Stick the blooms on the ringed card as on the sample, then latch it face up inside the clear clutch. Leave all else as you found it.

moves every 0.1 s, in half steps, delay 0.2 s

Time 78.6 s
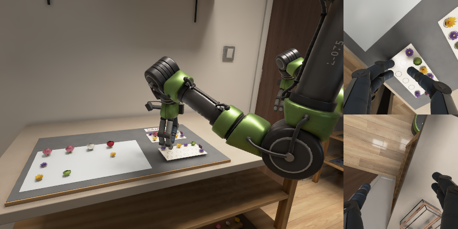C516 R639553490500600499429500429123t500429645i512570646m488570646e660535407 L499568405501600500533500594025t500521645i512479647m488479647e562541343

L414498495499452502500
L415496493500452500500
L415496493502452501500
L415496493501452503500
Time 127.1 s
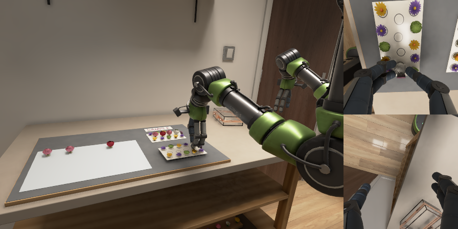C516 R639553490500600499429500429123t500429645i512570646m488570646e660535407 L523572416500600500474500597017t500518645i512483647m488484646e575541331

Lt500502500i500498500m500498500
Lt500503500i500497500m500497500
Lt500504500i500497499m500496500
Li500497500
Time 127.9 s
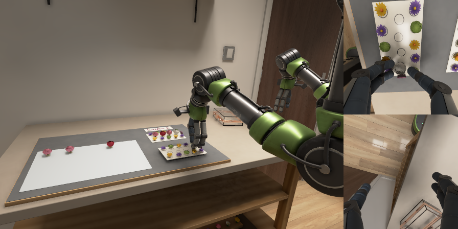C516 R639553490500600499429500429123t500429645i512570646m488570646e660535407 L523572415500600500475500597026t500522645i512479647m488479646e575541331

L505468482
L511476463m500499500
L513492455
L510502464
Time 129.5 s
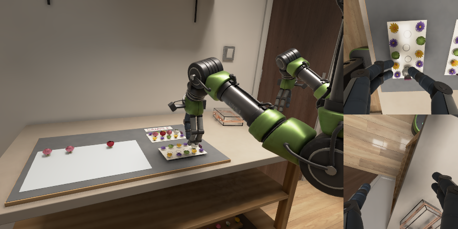C516 R639553490500600499429500429123t500429645i512570646m488570646e659535407 L516566409500600500474500596027t500523645i512478647m488478646e575541332

L359500493499494502500
L359500493499494502500
L361500494499494502500
L361500494501494503500
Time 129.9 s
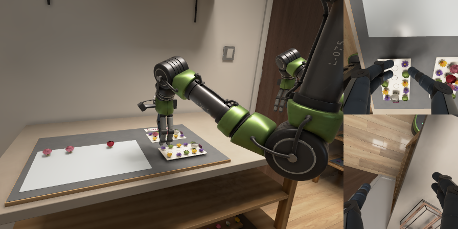C516 R639553490500600499429500429123t500429645i512570646m488570646e660535407 L492566409501600500471500596027t500523645i512478647m488478646e562541343

L361500494501494503500
L361500494
L361500494500494500500
L361500494
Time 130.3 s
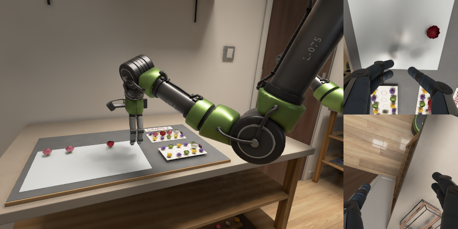C516 R639553490500600499429500429123t500429645i512570646m488570646e660535407 L468567408501600500468500595027t500523645i512478647m488478646e545537351

L362498494501494503500
L362498494501494503500
L374498494
L392498494501496503500
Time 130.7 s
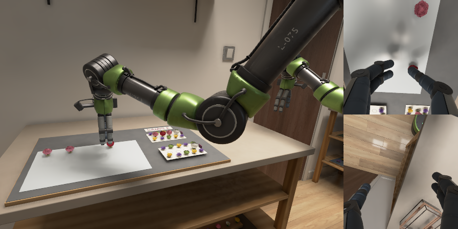C516 R639553490500600499429500429123t500429645i512570646m488570646e660535407 L444567407501600500465501594027t500523645i512478647m488478646e527528356

L425498496
L461498497
hold
hold
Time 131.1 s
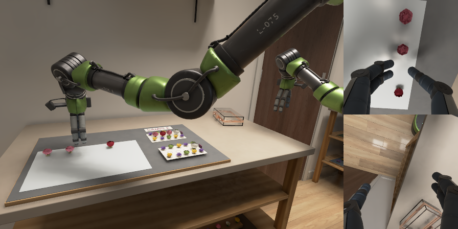C516 R639553490500600499429500429123t500429645i512570646m488570646e660535407 L424568407501600500463500593027t500523645i512478647m488478646e512517359

L503496499
hold
hold
hold
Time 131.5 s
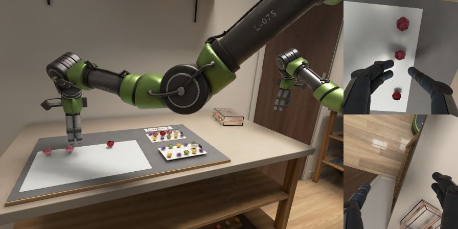C516 R639553490500600499429500429123t500429645i512570646m488570646e660535407 L422567407500600500462500593027t500523645i512478647m488478646e510516360

hold
L504496500
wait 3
L485506490
L469516481
L469530481498498499500
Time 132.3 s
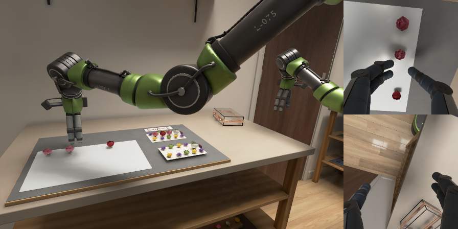C516 R639553490500600499429500429123t500429645i512570646m488570646e660535407 L423567407500600500462500593027t500523645i512478647m488478646e510516360

L482540486
L497532494
L502516496502500501500
hold
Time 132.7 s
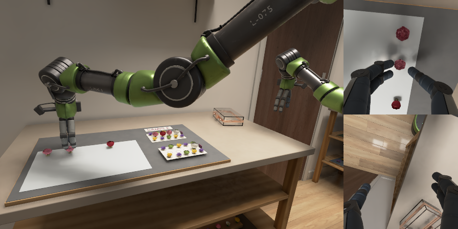C516 R639553490500600499429500429123t500429645i512570646m488570646e660535407 L418572405501600499462501592027t500523645i512478647m488478646e506512360

hold
hold
Lt500496500i500505499m500504500
hold
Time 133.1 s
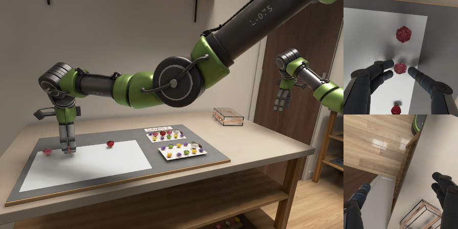C516 R639553490500600499429500429123t500429645i512570646m488570646e660535407 L418574404500600500462500592027t500523645i512478647m488478646e506512359

Lt500496500i500505500m500504500
Lt500496500i500504500m500505500
L503498499t500501500i500499500
Lm500505500
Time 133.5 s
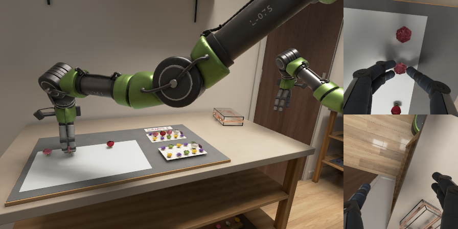C516 R639553490500600499429500429123t500429645i512570646m488570646e660535407 L418574404500600500462500592021t500520645i512482647m488482646e506512359

Lt500497499i500503499m500501499
Lt500495499i500504499m500502499
Lm500501499
L502494501t500497499m500502499
L503484499
L512460499
L527438501
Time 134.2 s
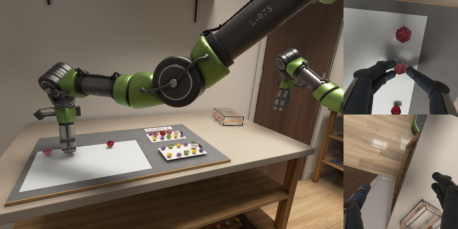C516 R639553490500600499429500429123t500429645i512570646m488570646e660535407 L418574404500600500462500592018t500518645i512483646m488483646e506512359

L557436503
L589452507
L615474509
L629490512
